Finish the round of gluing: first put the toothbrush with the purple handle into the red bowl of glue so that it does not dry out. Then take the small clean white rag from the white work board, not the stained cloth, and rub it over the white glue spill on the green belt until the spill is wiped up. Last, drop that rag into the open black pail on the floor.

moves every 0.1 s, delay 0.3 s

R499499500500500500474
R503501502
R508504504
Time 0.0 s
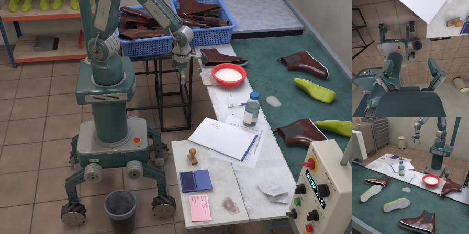C541 R511736586500600500510500401070

R517510508500499500500
R526516513
R534522518500498500500
R539525520
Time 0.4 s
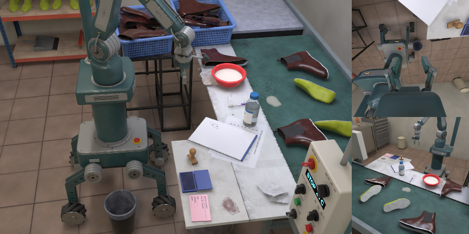C541 R513737587500600500510500401044

R542526521500498499500
R542526521500498499500
R541526521
R541526520500498499500
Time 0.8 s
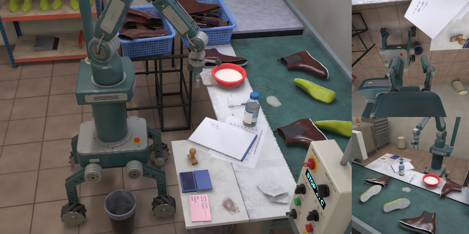C541 R529748595499600500513500401044

R542526520
R542526521501498499500
R541526521
R541526521500498499500
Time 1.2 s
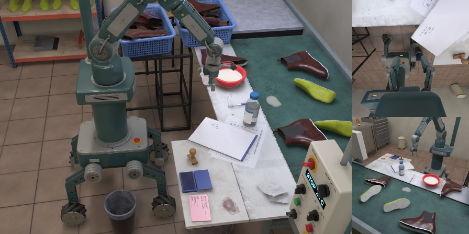C541 R547760604500600500516500401044

R542526521500498499500
R542526520500498500500
R542526520500498499500
R542526520500498499500
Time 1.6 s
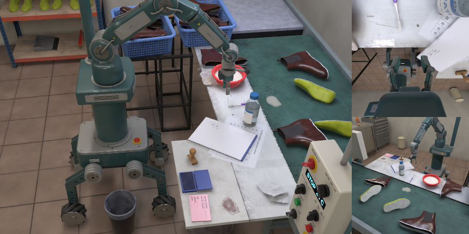C541 R566772614500600500518500402044

R540524520
R537523518500499499500
R529517514500499499500
R518511508
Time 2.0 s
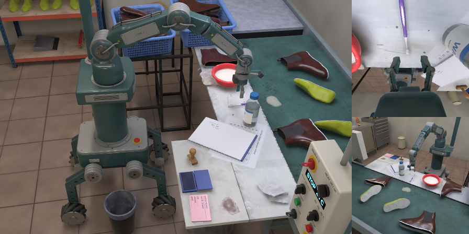C541 R584784623499600500521500402044

R510504504
hold
R500498500
hold
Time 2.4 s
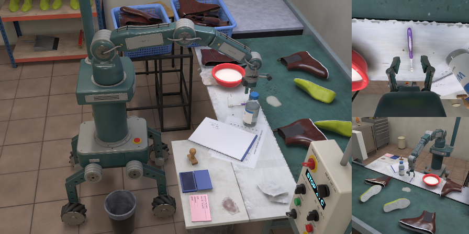C541 R595792628499600500522500402044

hold
hold
R499498499
R499497499
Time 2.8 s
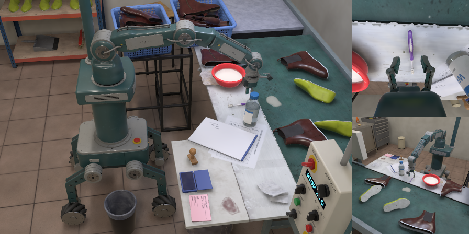C541 R596792629500600500522500402044

hold
hold
R498499499
R498503499500499500500
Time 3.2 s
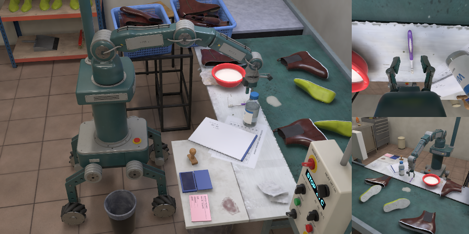C541 R596791628500600500522500402044

R498508499
R498515499
R498519499
R498518499
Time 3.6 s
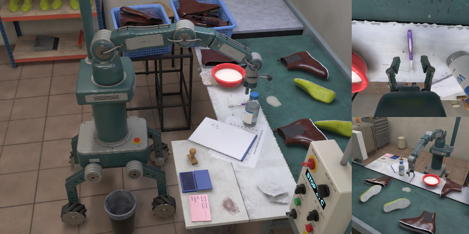C541 R595793628500600500523500403044

R498515499
R499511500
R499507500
R499502500
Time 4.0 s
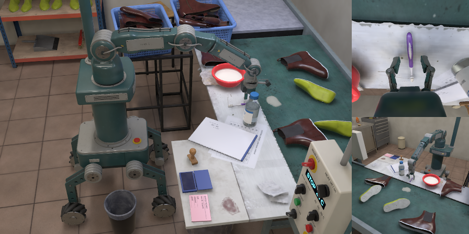C541 R595801628500600500523500403044

hold
hold
R499498499500500500460
R499495500500500500460
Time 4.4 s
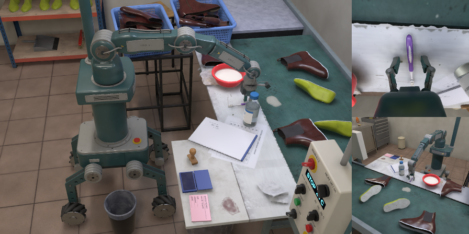C541 R595804628500600500523500403045

R499495499500500500460
R499497500
hold
R499497500
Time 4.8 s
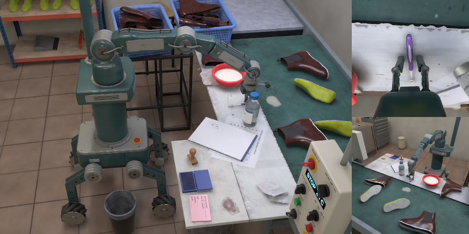C541 R595803628500600500523500403018

R499491500500500499500
R499483500500499498500
R499469500501498496500
R499457503502497495500
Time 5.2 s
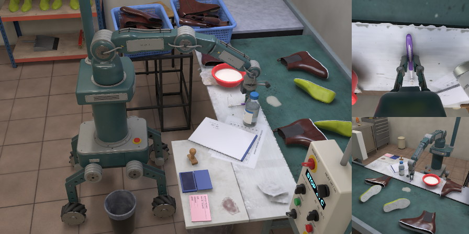C541 R595802628500600500523500403011

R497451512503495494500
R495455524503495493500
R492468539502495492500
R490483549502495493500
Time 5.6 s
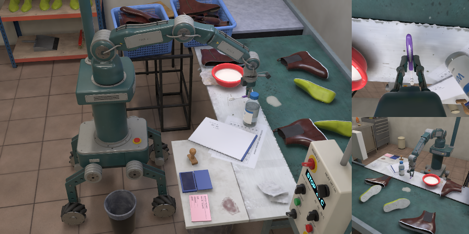C541 R595788629506600502527501404011

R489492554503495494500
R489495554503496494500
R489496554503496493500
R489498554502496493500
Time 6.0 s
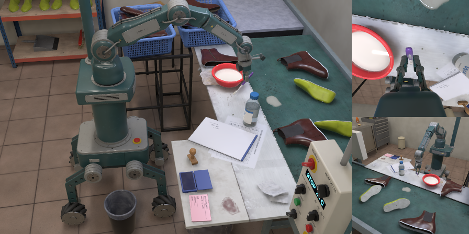C541 R591777647517598507534500406011

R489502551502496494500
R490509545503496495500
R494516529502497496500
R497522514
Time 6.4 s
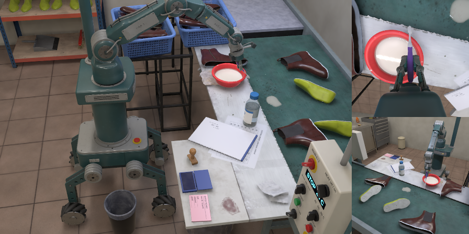C541 R587776671526596511540500408011

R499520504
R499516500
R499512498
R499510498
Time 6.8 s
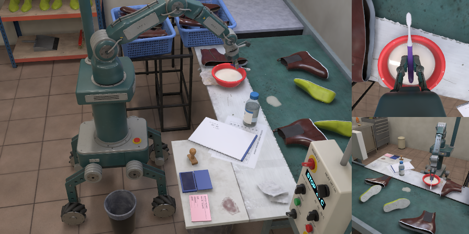C541 R584785682529595514543500410011

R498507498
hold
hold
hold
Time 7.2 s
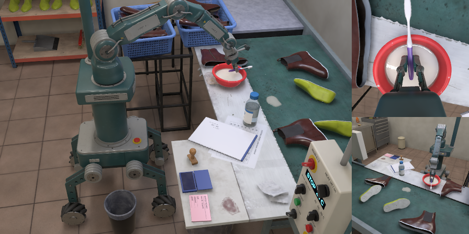C541 R585789683531594514543500410011

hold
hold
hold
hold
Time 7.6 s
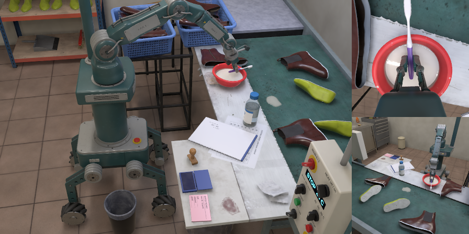C541 R585789683531594514543500410011

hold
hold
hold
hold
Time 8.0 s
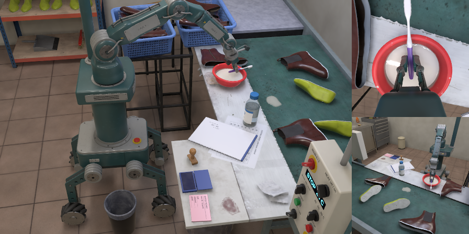C541 R585789682531594514543500410011

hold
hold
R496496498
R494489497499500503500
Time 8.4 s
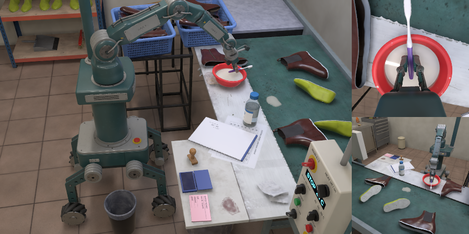C541 R585789682531594514543500410011

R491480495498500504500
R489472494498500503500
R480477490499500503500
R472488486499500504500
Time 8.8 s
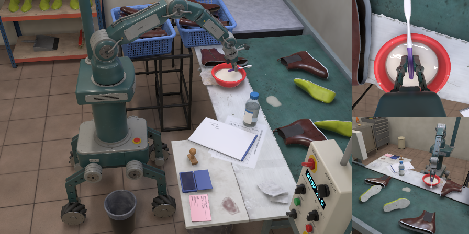C541 R583787682529595513543500410011

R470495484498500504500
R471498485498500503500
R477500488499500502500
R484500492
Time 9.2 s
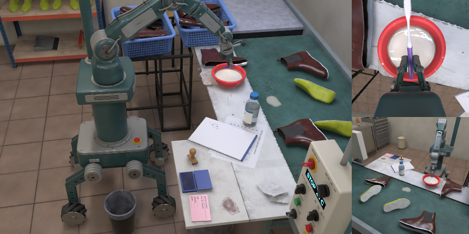C541 R574780677524596511543500410011

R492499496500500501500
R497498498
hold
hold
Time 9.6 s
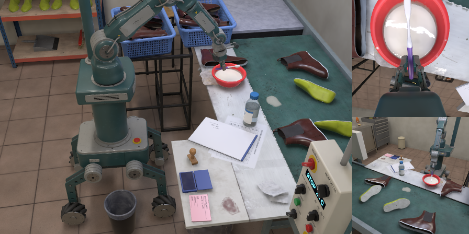C541 R565780673522597510543500410011

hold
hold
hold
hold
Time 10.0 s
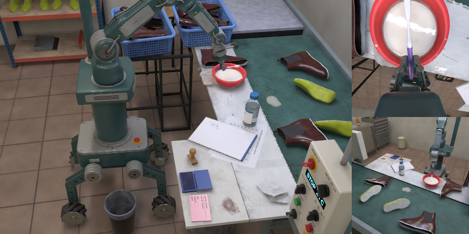C541 R565780673521597510543500410011

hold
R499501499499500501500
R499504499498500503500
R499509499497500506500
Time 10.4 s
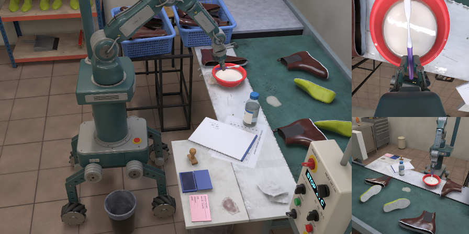C541 R565780673521597510543500410011

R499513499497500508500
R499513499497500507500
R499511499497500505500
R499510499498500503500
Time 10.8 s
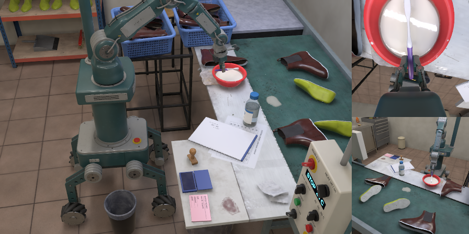C541 R565783673515599506543499410011

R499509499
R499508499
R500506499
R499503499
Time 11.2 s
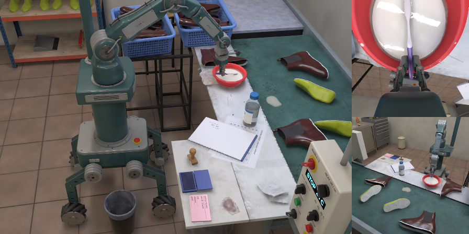C541 R565789673508600503543499410011

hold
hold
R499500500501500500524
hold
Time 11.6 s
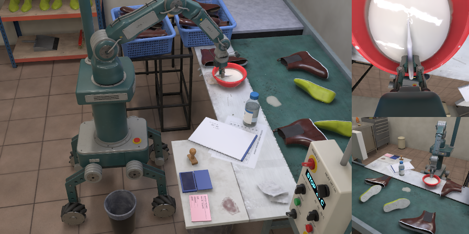C541 R565791673508600503543499410011

R499500499500500500500
hold
hold
hold
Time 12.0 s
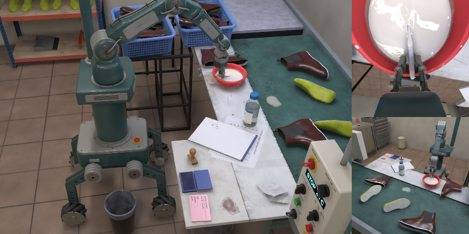C541 R565792673507600503543500410025

hold
R500494499
R500489499
R499479499
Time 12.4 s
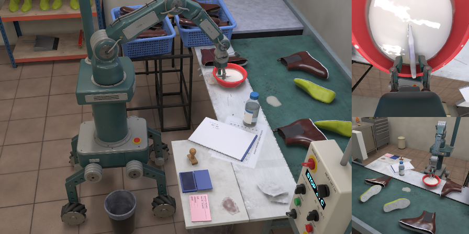C541 R565792673507600503543500410035

R499467498
R499459495500498500500
R498459490500494500500
R497463486499489501500
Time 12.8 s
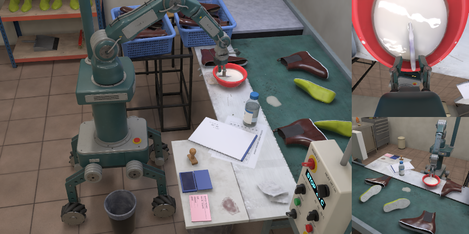C541 R565786673508600503543500410035

R497468483498485502500
R497471481498483502500
R496472479499483501500
R496472478499483501500
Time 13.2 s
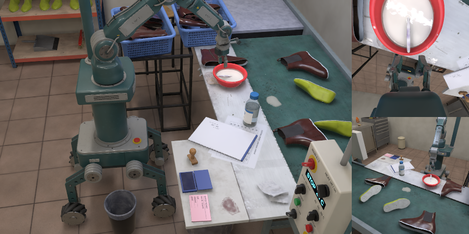C541 R564769668506600503554499416035

R497472478499483502500
R496473478498483502500
R496473478498482502500
R496474479499483502500
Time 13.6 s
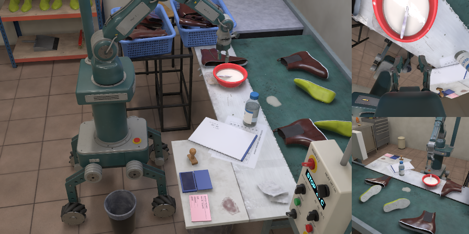C541 R563758660504600503574499432035

R497476481499486501500
R498481486499489501500
R498488491499493501500
R498493495499496500500
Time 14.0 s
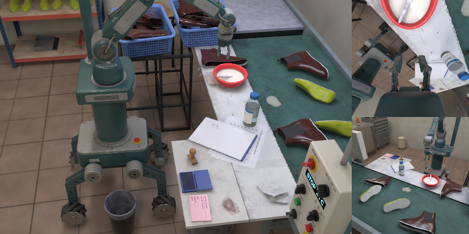C541 R562747651501600501588500453035

hold
hold
hold
hold
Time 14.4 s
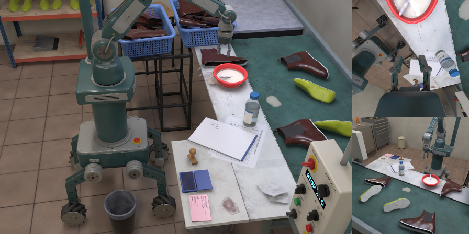C541 R562742647500600500593500462035

B501501497
B504503489
B508505479
B513507469
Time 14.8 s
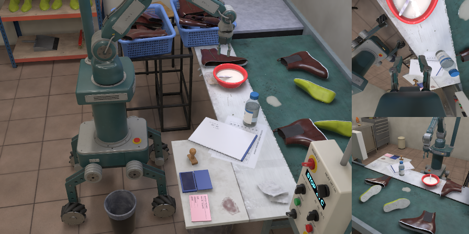C541 R562742647500600500593500462035

B517509460
B520511452
B522512444
B525513437
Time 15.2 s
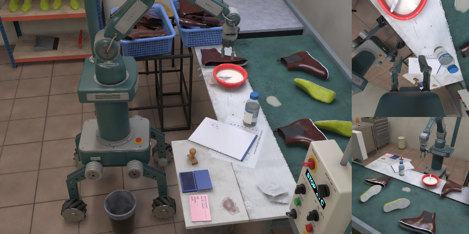C541 R567742639500600500590500455035

B528514431
B530516427
B531516423
B531516421
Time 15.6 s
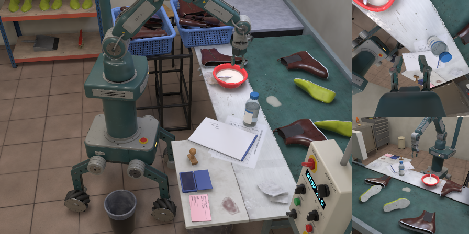C541 R577742619500600500580500440035

B532516420
B532517421
R499499499 B531517423
B530516425
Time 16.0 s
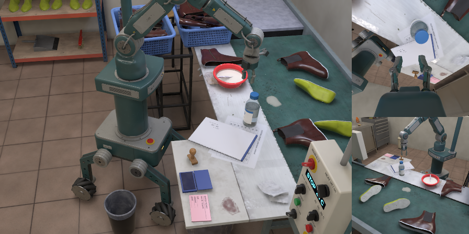C541 R584742590500600500564500423035

B528515430
B526514435
B523512441
B520511449
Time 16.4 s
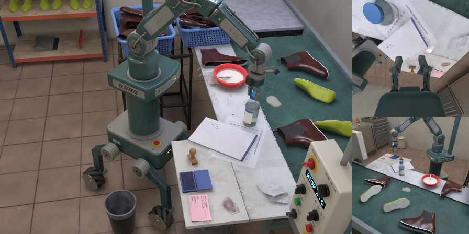C541 R585743561500600500544500410035

B517509458
B513507467
B509505476
B505504485
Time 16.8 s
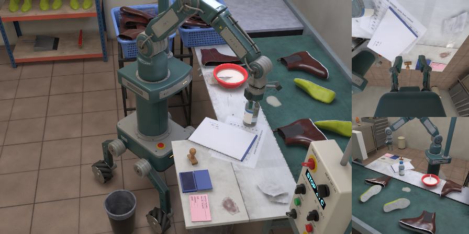C541 R581743539500600500529500404035

hold
hold
hold
hold
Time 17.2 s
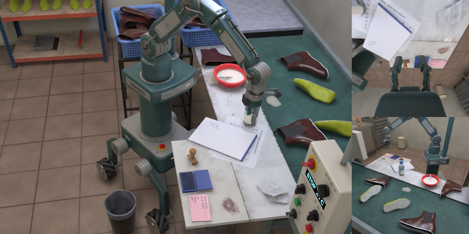C541 R578743531500600500522500403035

hold
hold
hold
hold
